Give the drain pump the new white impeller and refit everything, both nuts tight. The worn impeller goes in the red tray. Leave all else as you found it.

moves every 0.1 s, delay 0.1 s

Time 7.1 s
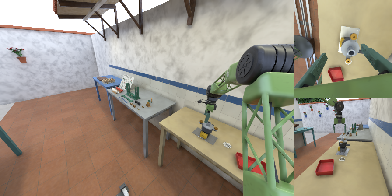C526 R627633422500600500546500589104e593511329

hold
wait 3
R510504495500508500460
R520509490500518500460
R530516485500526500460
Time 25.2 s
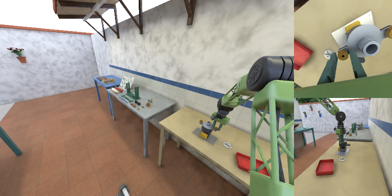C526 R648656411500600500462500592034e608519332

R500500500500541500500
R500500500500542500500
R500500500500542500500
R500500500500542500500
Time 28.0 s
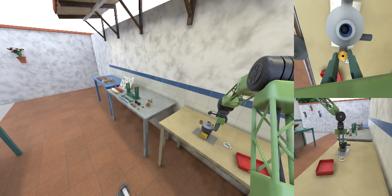C526 R648656411500600500546500589025e609519331

R500500500500459500500
R500500500500459500500
R500500500500459500500
R500500500500459500500
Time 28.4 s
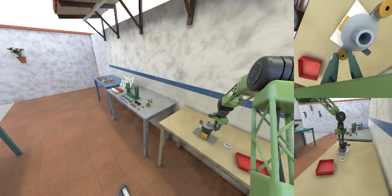C526 R648656412500600500487500599025e609519331

R500500500500459500500
R500500500500459500500
R500500500500459500500
R500500500500460500500
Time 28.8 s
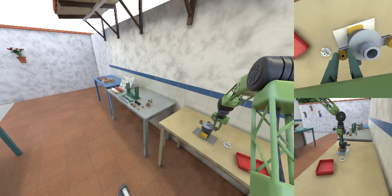C526 R648656412500600500433500574025e609519331

R500500500500460500500
R500500500500459500500
R500500500500459500500
R500500500500459500500
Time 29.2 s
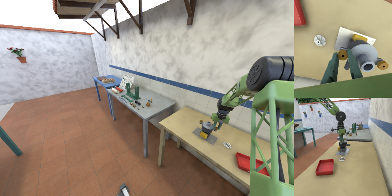C526 R648655412500600500403500523025e609519332

R500500500500459500500
R500500499500459500500
R500500500500459500500
R501500500500459500500
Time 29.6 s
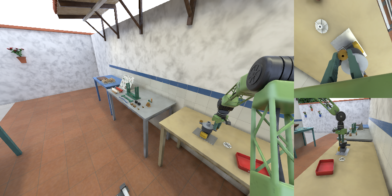C526 R648655412500600500407500464025e608519331

R501500500500459500500
R501500500500459500500
R501500500500459500500
R501500500500459500500
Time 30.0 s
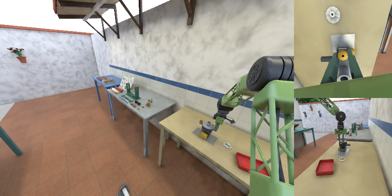C526 R648655412500600500444500417025e608519332

R501500500500459500500
R501500500500459500500
R501500500500459500500
R501500500500459500500
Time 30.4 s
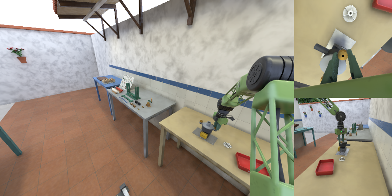C526 R648655412500600500501500400025e608519331

R501500500500459500500
R501500500500459500500
R501500500500460500500
R501500500500470500500
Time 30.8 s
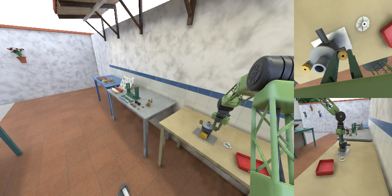C526 R648655411500600500558500418025e608519331

R501500500500486500500
hold
hold
R501500500500500500510
